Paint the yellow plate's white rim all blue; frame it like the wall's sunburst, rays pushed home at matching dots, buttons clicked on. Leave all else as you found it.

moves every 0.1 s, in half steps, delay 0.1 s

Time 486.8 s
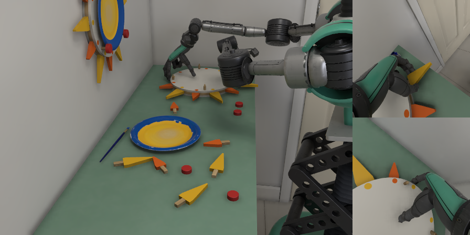C527 R500641623519598495405520522096t516488623i523595627m507606625r490540566l479539560e597593607 L564644608504600502448504415033t516477624i524430625m506429625r490460564l479461558e541591504

Lm500505499r500500497l501499498
L500498500500498500500l500500498
L502500504501490502500r500500497l500500498
L504500507502482504500
Ri500499500 L504500507502480504500i499507499r500499497l500499498
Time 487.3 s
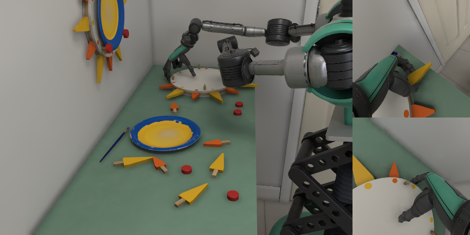C527 R500641623519598495405520522096t516488623i523596626m507606625r490540566l479539560e597593607 L564644608504600503450504413032t515478624i524431625m506430625r490460561l479460555e541590504

L504500507502482504500
L501500506501488502500t501491498i499504499m500503499r500499498l500499498
Lr500499498l500499498
Ri500498501 L500500500
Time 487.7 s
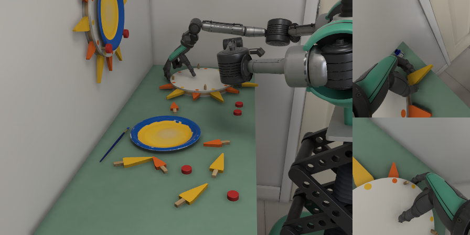C527 R500641623519598495405520522096t516488623i523597626m507606625r490540566l479539560e597593607 L565644610501600504461504408032t514478624i524432626m506430625r490459558l478459553e540589504

Ri500497501 Lr500499499
Lr499498499
Ri500498500 L500500500m500504499
hold
R503500501i500499500 Lt502487497i499507499m500507498r500500501l500500501
R506500499 L497500499t503479495i499511498m500510497
